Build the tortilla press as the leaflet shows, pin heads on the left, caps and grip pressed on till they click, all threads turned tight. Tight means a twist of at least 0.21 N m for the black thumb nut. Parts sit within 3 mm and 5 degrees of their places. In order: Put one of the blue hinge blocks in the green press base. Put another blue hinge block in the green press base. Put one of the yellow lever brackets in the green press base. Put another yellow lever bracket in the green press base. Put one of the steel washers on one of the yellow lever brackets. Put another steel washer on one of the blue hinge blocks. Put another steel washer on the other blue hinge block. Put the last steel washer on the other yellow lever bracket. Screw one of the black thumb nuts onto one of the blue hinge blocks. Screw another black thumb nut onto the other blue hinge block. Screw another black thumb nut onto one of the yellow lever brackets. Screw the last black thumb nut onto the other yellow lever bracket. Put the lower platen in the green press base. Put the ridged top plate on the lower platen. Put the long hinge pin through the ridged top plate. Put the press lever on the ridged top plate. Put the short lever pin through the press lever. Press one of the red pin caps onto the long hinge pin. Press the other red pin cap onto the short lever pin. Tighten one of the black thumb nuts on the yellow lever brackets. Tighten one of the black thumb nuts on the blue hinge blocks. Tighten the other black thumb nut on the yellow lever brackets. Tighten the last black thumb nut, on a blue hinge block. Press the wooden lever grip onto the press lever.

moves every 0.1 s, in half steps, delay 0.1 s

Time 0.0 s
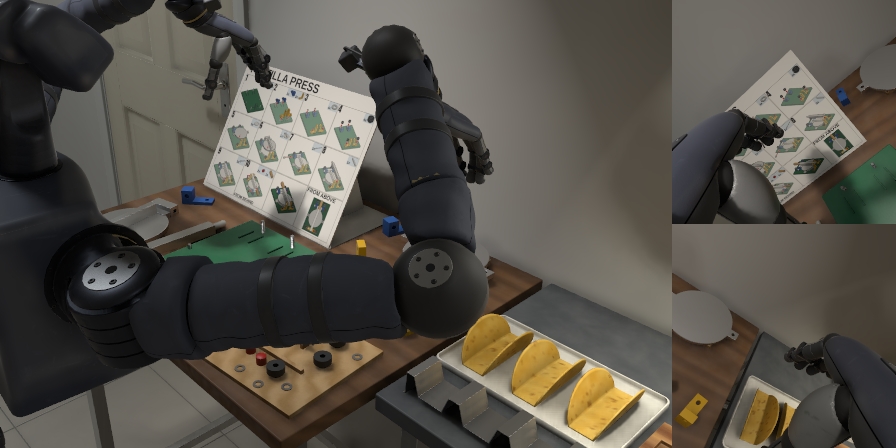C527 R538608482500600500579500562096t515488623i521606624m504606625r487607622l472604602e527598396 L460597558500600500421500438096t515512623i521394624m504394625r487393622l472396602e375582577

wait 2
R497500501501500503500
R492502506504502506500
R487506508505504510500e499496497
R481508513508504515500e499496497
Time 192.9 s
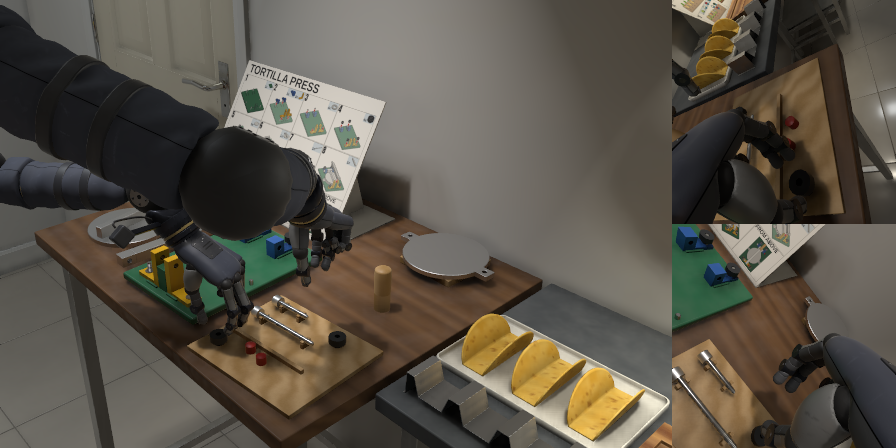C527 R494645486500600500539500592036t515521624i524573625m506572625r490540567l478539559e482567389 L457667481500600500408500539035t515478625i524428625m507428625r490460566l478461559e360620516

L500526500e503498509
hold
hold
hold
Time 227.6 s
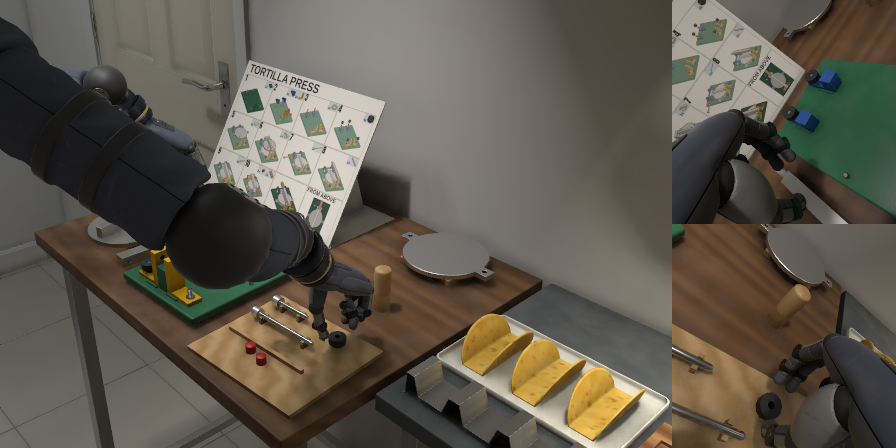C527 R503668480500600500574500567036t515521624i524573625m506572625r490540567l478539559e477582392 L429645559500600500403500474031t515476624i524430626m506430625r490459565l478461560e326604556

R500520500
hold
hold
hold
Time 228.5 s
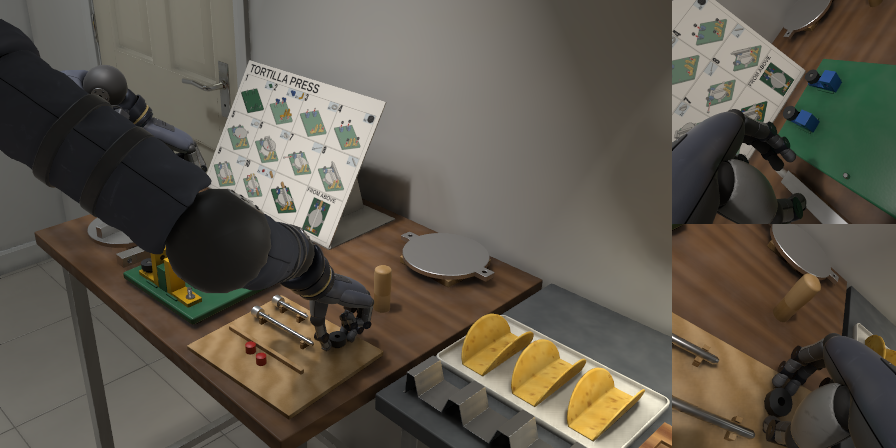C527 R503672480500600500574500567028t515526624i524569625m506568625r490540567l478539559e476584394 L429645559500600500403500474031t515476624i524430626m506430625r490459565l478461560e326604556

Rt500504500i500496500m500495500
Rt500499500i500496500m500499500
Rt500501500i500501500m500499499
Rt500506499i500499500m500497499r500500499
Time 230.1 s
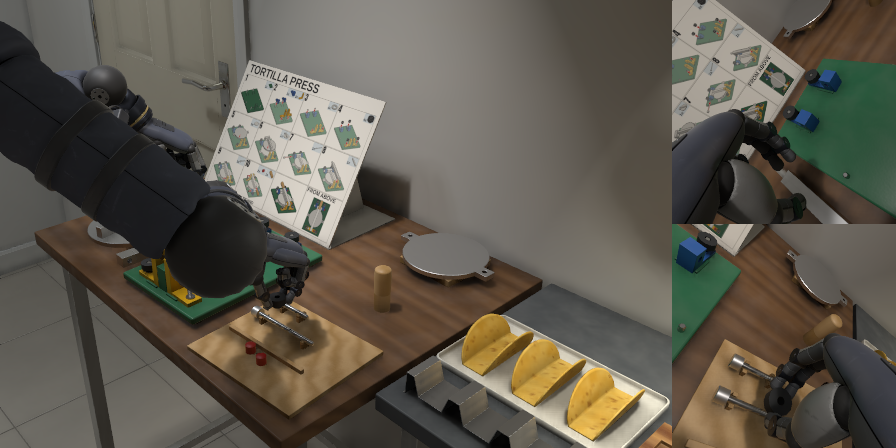C527 R477660491500600501577499564020t515529624i524565625m507563625r491540558l479540553e475588399 L429645559500600500403500474031t515476624i524430626m506430625r490459565l478461560e326604556

R393492543500504500500
R398496542t501511497r500502499l500501499e468548567
R407502539498504499500e468542565
R426506533
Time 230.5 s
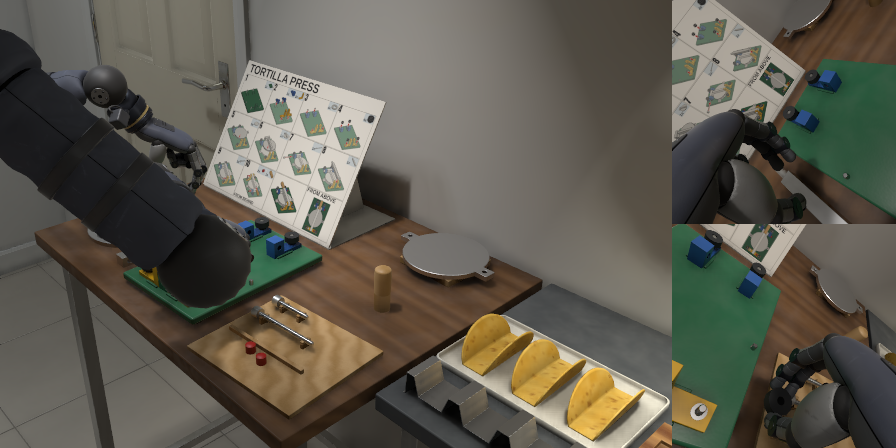C527 R455658500500600501578499562020t515529624i524565625m507563625r490541557l478541551e469599411 L429645559500600500403500474031t515476624i524430626m506430625r490459565l478461560e326604556

R444512524 L500500500
R467512512
R486506504
hold
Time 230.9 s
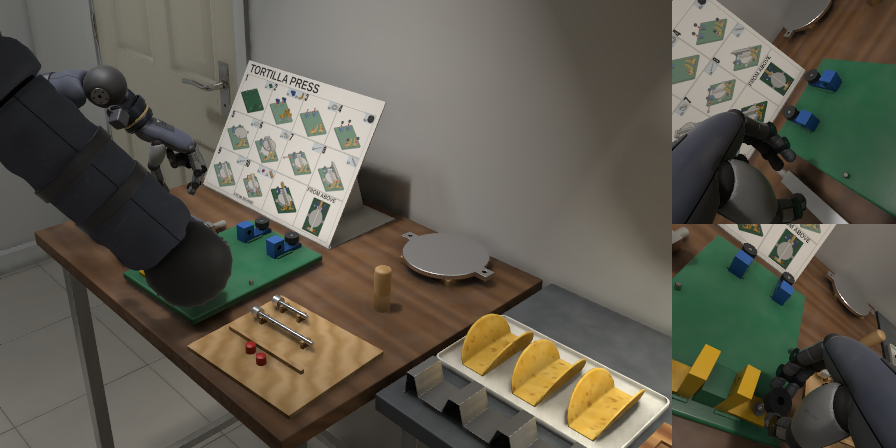C527 R442660506500600500579500561020t515529624i524565625m507563625r490542556l478542551e463605420 L429645559500600500403500474031t515476624i524430626m506430625r490459565l478461560e326604556

hold
hold
R502502501502502501500
R502506501504502501500
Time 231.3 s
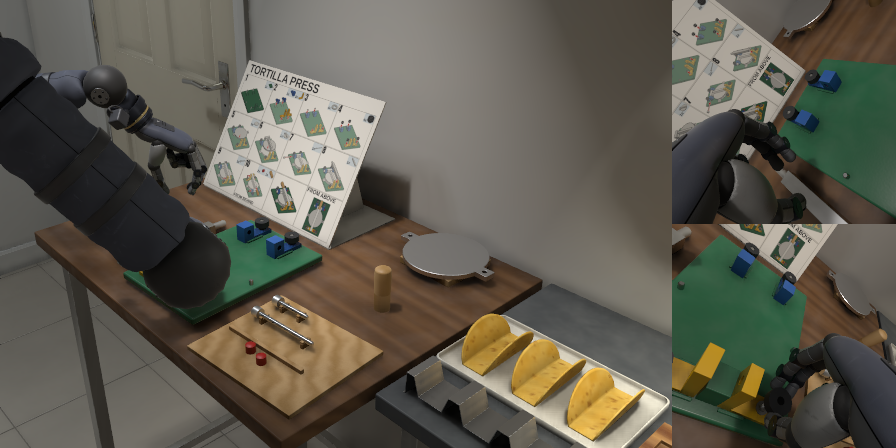C527 R442660506500600500579500561020t515529624i524565625m507563625r490542556l478542551e462606420 L429645559500600500403500474031t515476624i524430626m506430625r490459565l478461560e326604556

R503510499504500501500
R503512499
R501512498502500501500
R498512499
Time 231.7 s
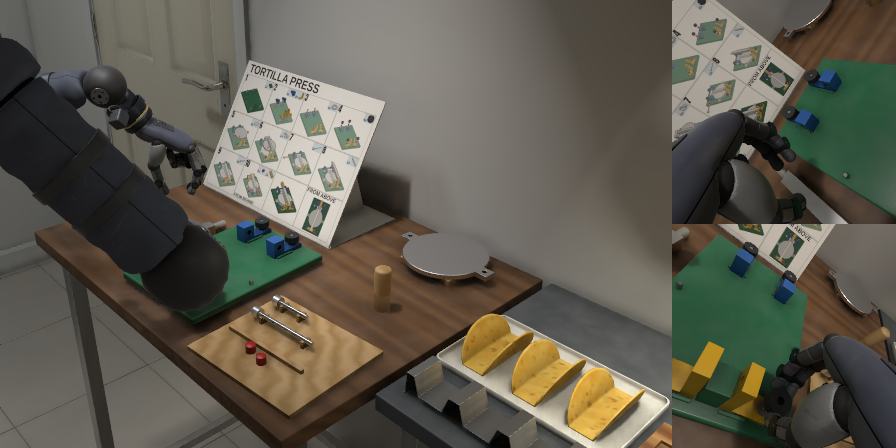C527 R443662506500600502580499560020t515529624i524565625m507563625r490542556l478542551e462606419 L429645559500600500403500474031t515476624i524430626m506430625r490459565l478461560e326604556

R498512499t502511497r500501499
R499512502
R500510500
R500508500
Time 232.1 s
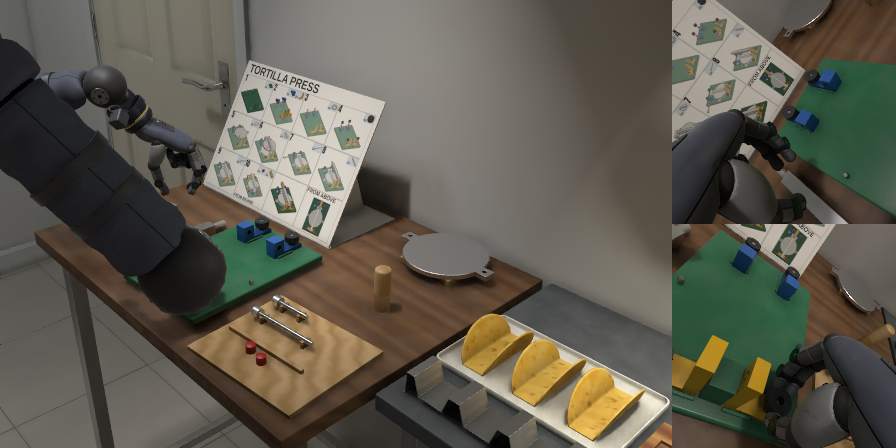C527 R442665506499600503580499560020t516529624i524565625m507563625r490543556l478542551e461607419 L429645559500600500403500474031t515476624i524430626m506430625r490459565l478461560e326604556

hold
hold
hold
R497502501t501506499i499497499m500497499
R492502504498500499500t500501500i500501500m500500501
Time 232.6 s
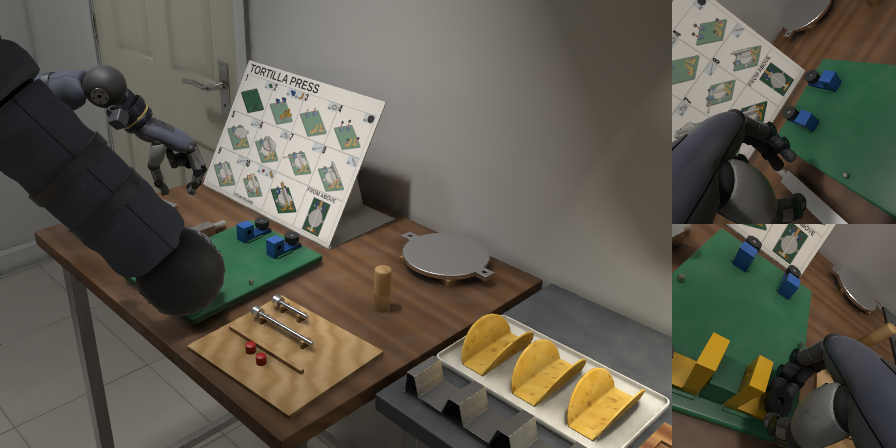C527 R442666506500600503580499560020t516529624i524564625m507563625r490543556l478542551e461607419 L429645559500600501403500474031t515476624i524430626m506430625r490459565l478461560e326604556

R480498510496498501500t500498500i500502500m500502500e494504523
R473496512494498500500i500502500m500502500e493504527
R494496487t501498500i500501500e506496496
R522498459t500499500e520484458
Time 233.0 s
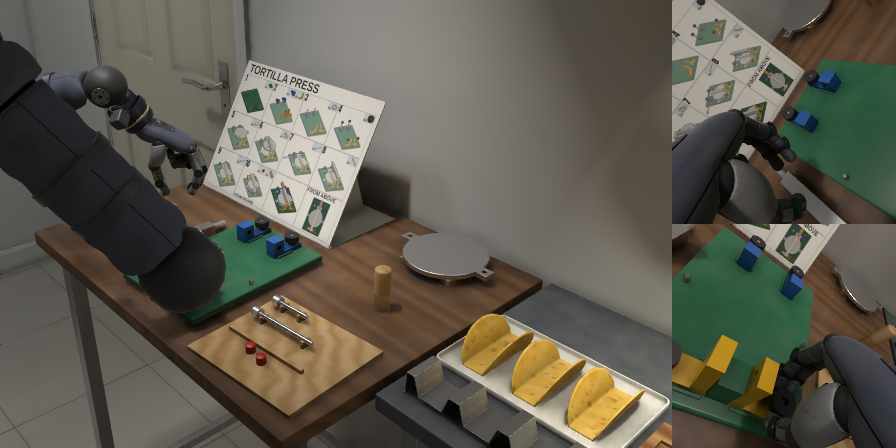C527 R440665507500600501580500561026t515528624i524566625m506570627r490543556l478542551e460607422 L430645559500600501403500474031t515476624i524430626m506430625r490459565l478461560e326604556

R538500468m500494498
R534502500m500496498
R501500536i499496499m500499499
R467500557i500499500m500502500r500498504l500499503
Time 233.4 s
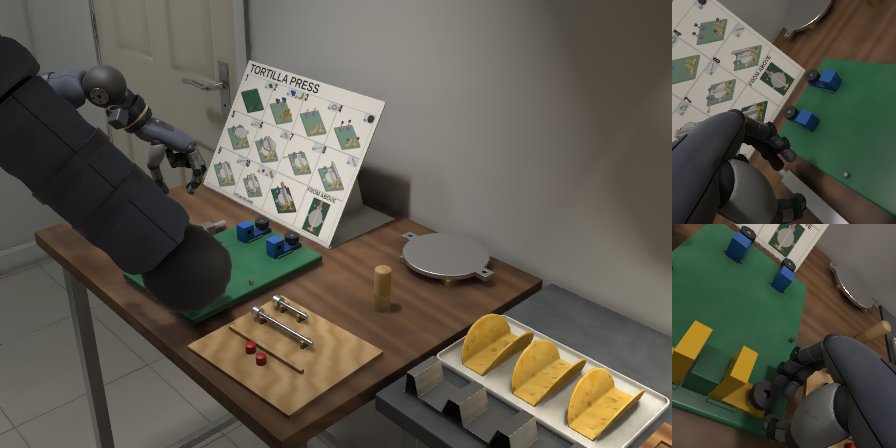C527 R446665503500600500579500561025t516527624i524568625m507565625r490543556l478542551e464605417 L429645559500600501403500474031t515476624i524430626m506430625r490459565l478461560e326604556

R453498535r500499504
R465498499t506506499l500499503e492506506
R501500458t502503500r500500503l500500503
R536500442t500501500r500500503l500500503
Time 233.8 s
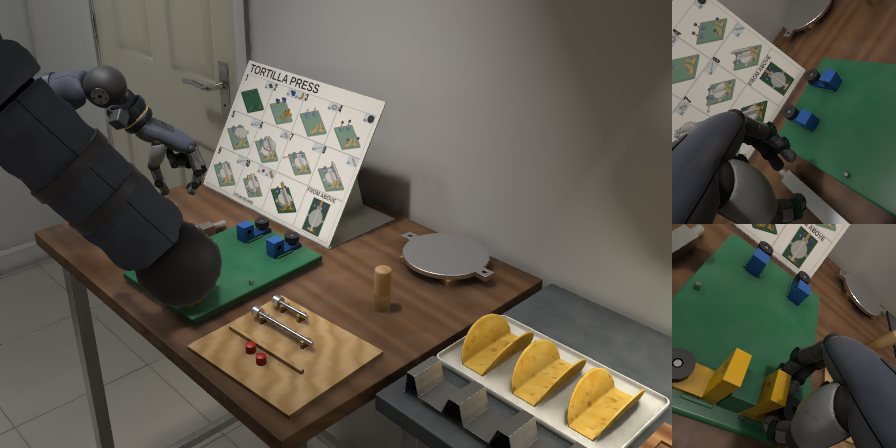C527 R439665509500600500579500561026t515526624i524567625m507567625r490542559l478540553e460608424 L429645560500600500403500474031t515476624i524430626m506430625r490459565l478461560e326604556

R547504460m499495499r500500502l500500502
R534504499i498497499r500500502l500500501
R497500541i499497499r500499502l501500501
R464498560i499500500r500499503e480514561
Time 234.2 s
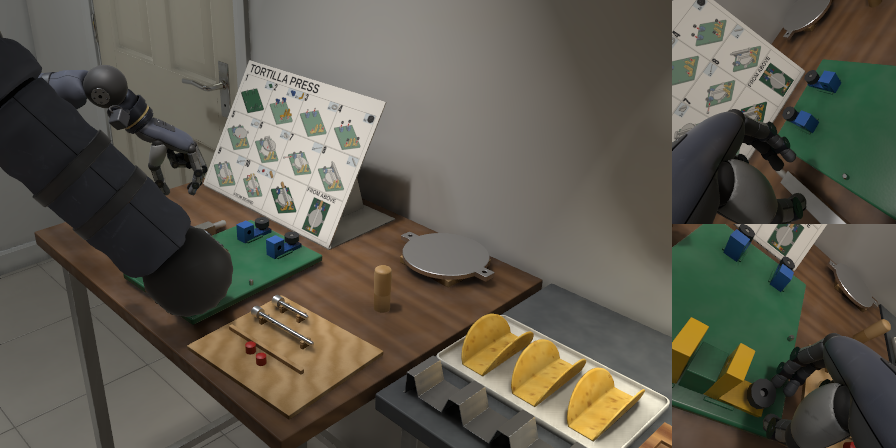C527 R446665503500600500579500561025t515527624i524567625m507567625r490542562l478540556e463605417 L430645559500600501403500474031t515476624i524430626m506430625r490459565l478461560e326604556

R453498535m500501500l500500501
R468498496t506505500l500500501
R503502457t502502500
R538500443r500499501l500500501
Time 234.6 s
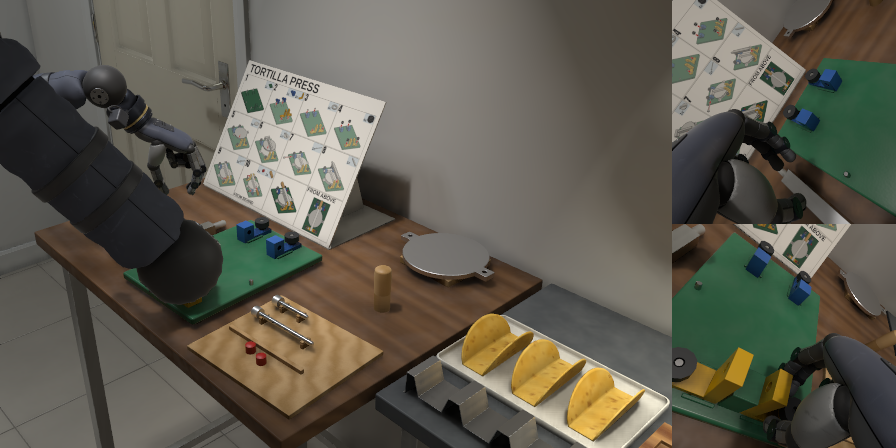C527 R438665509500600500579500561026t515526624i523567625m507567625r490541565l478540557e460608424 L429646560500600500403500474031t515476624i524430626m506430625r490459565l478461560e326604556

R546502462m499495499
R534502500i500496499l500499501
R497500541t499500500l501499501e498502539
R462500559l501499501e482514561
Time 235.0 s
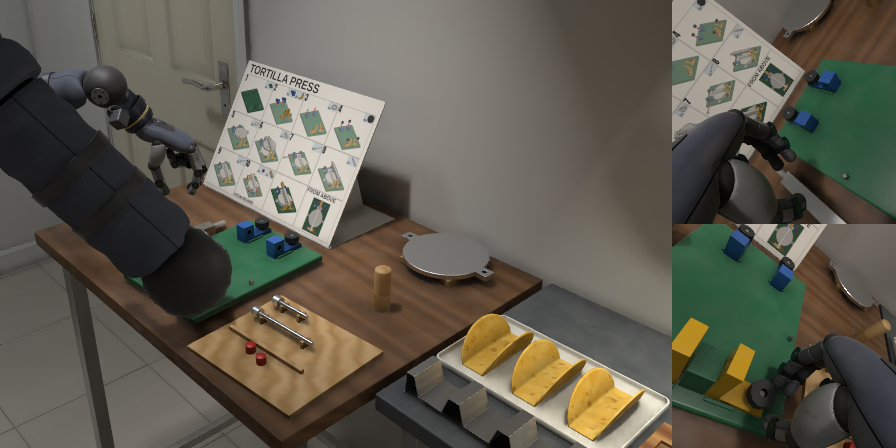C527 R446665503500600500579500561026t516527624i523568625m507567625r490540566l478540558e463605417 L429645559500600501403500474031t515476624i524430626m506430625r490459565l478461560e326604556

R453498535t502501500
R468498496t506506499
R503500457
R536500442t501500500
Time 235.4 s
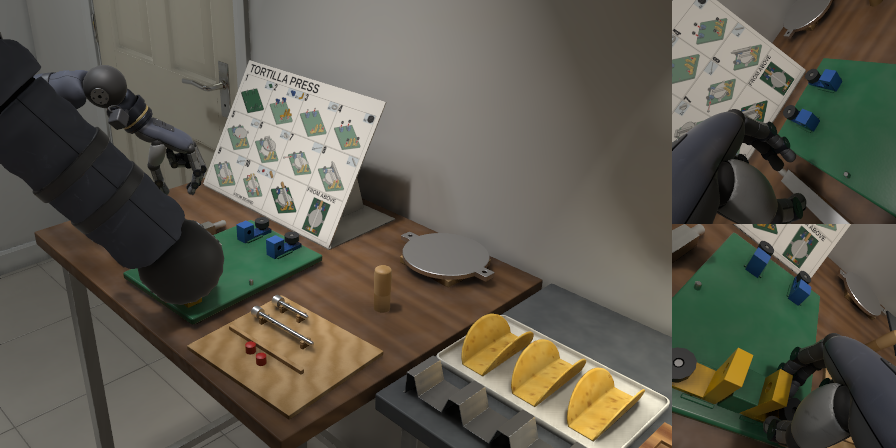C527 R439665509500600500579500561026t514526624i524567625m507567625r490540566l479539559e460608424 L429645560500600500403500474031t515476624i524430626m506430625r490459565l478461560e326604556

R546504462
R534504500
R497500541i499497500e496500539
R462498557i499500500e480512561
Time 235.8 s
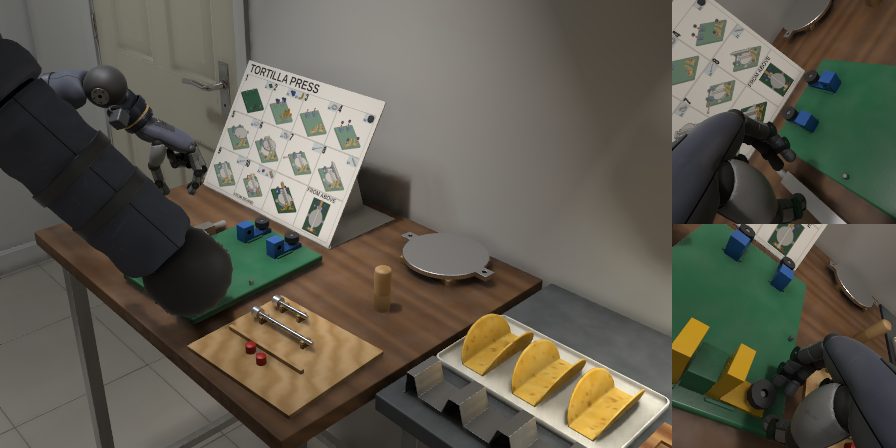C527 R446666503500600500579500561026t515526624i524567625m506567625r490540566l479539559e463605417 L429645559500600501403500474031t515476624i524430626m506430625r490459565l478461560e326604556

R455498534
R470498496t505506499
R502500456t501502500
R534500442
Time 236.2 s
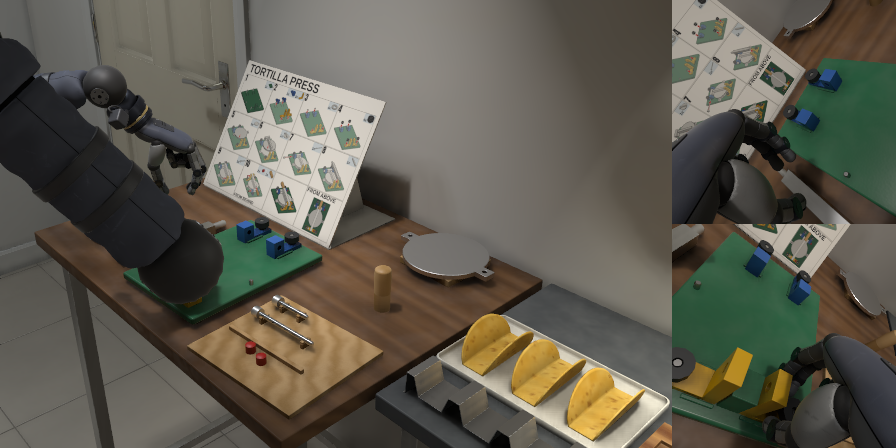C527 R439665510500600500579500561026t515526624i523567625m506567625r490540566l479539559e460607424 L429646560500600500403500474031t515476624i524430626m506430625r490459565l478461560e326604556

R544504462
R534504500
R499500542i500497500e498502539
R464498560e482512561
